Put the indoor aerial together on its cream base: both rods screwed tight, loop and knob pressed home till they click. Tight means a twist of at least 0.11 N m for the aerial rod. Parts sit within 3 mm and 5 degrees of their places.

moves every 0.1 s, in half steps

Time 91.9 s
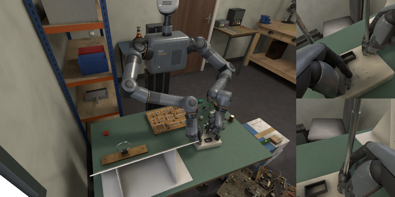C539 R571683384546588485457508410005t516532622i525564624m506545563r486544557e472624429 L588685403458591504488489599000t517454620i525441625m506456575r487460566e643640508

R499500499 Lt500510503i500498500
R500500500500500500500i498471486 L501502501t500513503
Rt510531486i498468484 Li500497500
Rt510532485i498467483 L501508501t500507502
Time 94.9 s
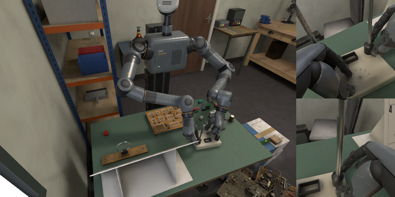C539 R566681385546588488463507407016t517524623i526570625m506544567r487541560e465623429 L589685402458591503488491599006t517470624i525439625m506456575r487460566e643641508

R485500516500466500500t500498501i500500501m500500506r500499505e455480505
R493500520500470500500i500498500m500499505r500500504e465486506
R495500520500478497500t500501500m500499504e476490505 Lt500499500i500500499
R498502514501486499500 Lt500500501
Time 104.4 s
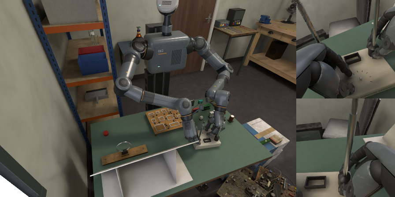C539 R569683384548587495477507403006t513531622i525562625m506545563r486543556e464622429 L589685402458591499480492598004t517467623i525437625m506456575r487460566e642643509

R504500498500504500500t513522493i498475489 L500520503t500501500
R501502499500500500500 L501502499500500500500
Li500503499
hold
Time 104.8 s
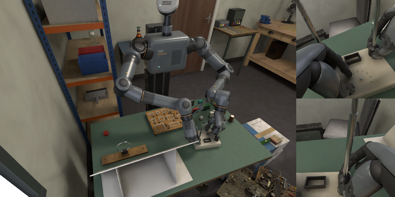C539 R569683384548587495478507403007t514530623i525562625m506545563r486543556e464622429 L589685402459591499480492598003t517468623i525440624m506456575r487460566e642643509

Rt512523491i498475488 Lt499501500i500501500
Lt499501501i500499501
Rt509517495i498482493 Lt499506501i500495501
R501498499t503505499i500495498 L500500500t499513501i501490500
Rt500499500i500501500 L500500500t500517500i501489500
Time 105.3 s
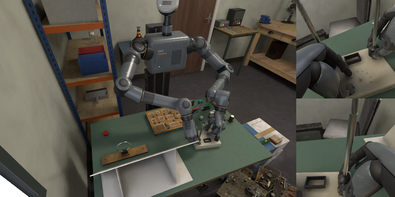C539 R569683384548587495478507403008t514529623i525562624m506545563r486543556e464622429 L589685402459591499480492598009t517471624i525435625m506456575r487460566e642643509

R500496500i500501500 L500498500t500516500
R494494500t501499500i500502500 L500490503t500508499
R473484500500498500500t501498500i500502500 L496472513t500499500
R448474504500494503500t501495500i500506500m500499502r500499502 L497454524t500495500
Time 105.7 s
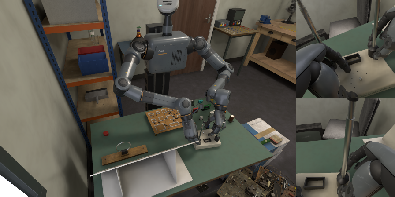C539 R567681384548588496478507403012t514526623i525565625m506545563r486543556e462621430 L589682403458591499480492598026t517484623i526428625m506456575r487460567e643642510

R426460516499490507500t502493500i501507500m500500506r500499505e427454512 L506442538
R411450527498486514500t502495500m500501507r500499505e419440518 L523442546
R403442533497480521500m500500506r500499505e416430527 L559454557
R398442529496476529500m500500505r500499505e420424535 L590470565
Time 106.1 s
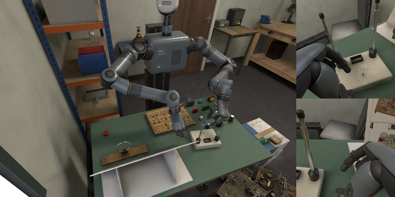C539 R548671389540592498487504401021t516521623i526572625m506545570r487541562e445609434 L595671412459591499480492598022t517480624i526428625m506456575r487460567e649635519

R394448507495472533500t501500501m500499504r500499505e428420540 L600476569
R400456482496472531500e441424541 L595476565
R419470470496478526500m500500502 L572482549
R445482472497484519500m500500501 L548488530
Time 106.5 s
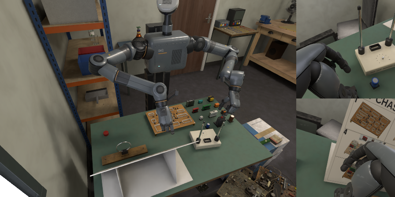C539 R526661387519598500505499400021t517520624i526572625m506544574r487540566e432594442 L614666426458591499480492598022t517480624i526428625m506456575r487460567e656619538

R472492483499492510500 L526496513
L510500504
hold
hold
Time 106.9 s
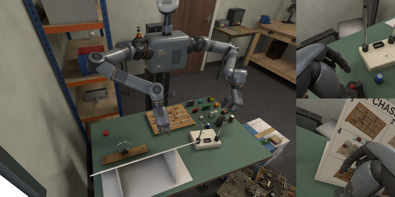C539 R523660385514599500509499400021t517521624i526572625m506544575r487540566e431593443 L618665428458591499480492598022t517480624i526428625m506456575r487460567e656616540

R500500500
hold
R497498500
hold
hold
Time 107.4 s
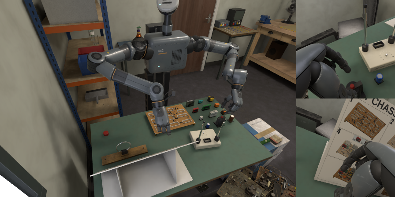C539 R522660385514599500508499400021t517521624i526572625m506544575r487540566e431592444 L618665428458591499480492598022t517480624i526428625m506456575r487460567e656616540

hold
Rt500499500i500503501m500500501
Rt500491501i501511502m500502513r500499506
Rt500479501i502523501m500514534r500503528
Rt500472499i502525499m500544545r498532550
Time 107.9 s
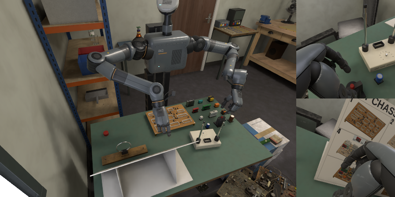C539 R522660385514599500509499400038t517511625i527585627m506546592r487538577e431592444 L618665428458591499480492598022t517480624i526428625m506456575r487460567e656616540

Rt500476497i502521497m500553533r496559546
Ri501512497m500546513r495556523
Rm500524501r497532504
Rm500511499r498516498
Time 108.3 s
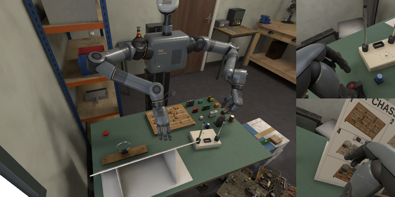C539 R522660385514599500509499400096t517488622i529605624m506603625r483598623e431592444 L618665428458591499480492598022t517480624i526428625m506456575r487460567e656616540

Ri500499500m500499500r499506499
R484496497500496503500t500505502i499494501m500491501r500495499
R463494491499492507500t500511501i499490500m500487500r501490499
R437488483498488511500t500512501i499491499m500488500r501490499
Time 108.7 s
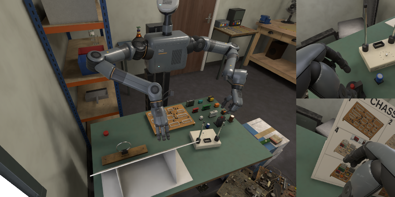C539 R519659384512599500511499401089t517492623i528596626m506597625r483598621e429591446 L618665428458591499480491598022t517480624i526428625m506456575r487460567e656616540

R414484476498486514500t500511501m500488500r501489500
R401482472498486514500t500506499i499493499m500488500r501488500
R397482471498486514500t500506499i499489500m500488500r501488500
R398484472498486514500t500509499i499488500m500490500r501488500
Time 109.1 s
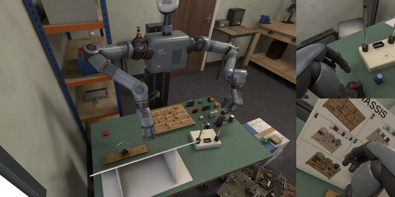C539 R497656378501600499522499402063t517504624i527585625m506582625r484583621e421584456 L618665428458591499480492598022t517480624i526428625m506456575r487460567e656616540

R399486471498486514500t500511500i499494500m500495500r500495500
R402494471498490514500t500511500i500495500m500497500r500496500
R408504473499492510500t500505500i500496500m500497500r500498500
R422510478500494506500t501520497i499486498m500492498
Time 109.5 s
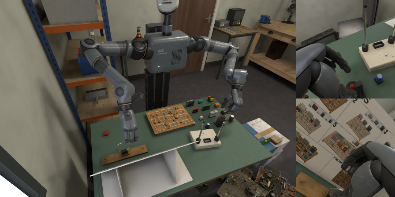C539 R476655372492600498530500405044t517516624i526576625m506575625r485576621e418581464 L618665428458591499480492598022t517480624i526428625m506456575r487460567e656616540

R444512484t500502500i500499500m500499500
R466510490499500501500t501511498i500495499m500499499
Rt499493501i500505501m500504501
hold
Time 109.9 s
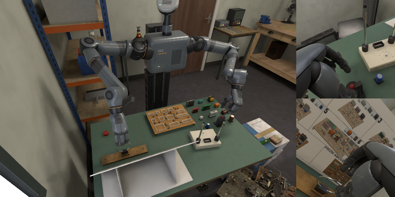C539 R467656370491600497531500405030t517525623i526571624m506573624r485576621e417580466 L618665428458591499480492598022t517480624i526428625m506456575r487460567e656616540

Rt499493501
Ri500502500
R500500500
R499506499t500504500i500496500m500497500r500497500
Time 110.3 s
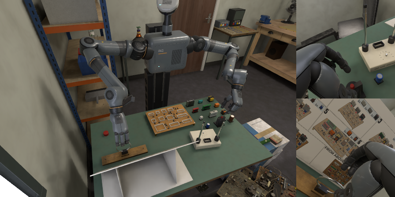C539 R467656370490600497531500405040t516519624i526575625m506575625r485575621e417580466 L618665428458591499480492598022t517480624i526428625m506456575r487460567e656616540

R497526494t500506500m500495500r500495500
R494550492i500495500m500495500r500495500
R495572493t501505499m500499499r500496500
R497582497t502516496i499490498m500496499
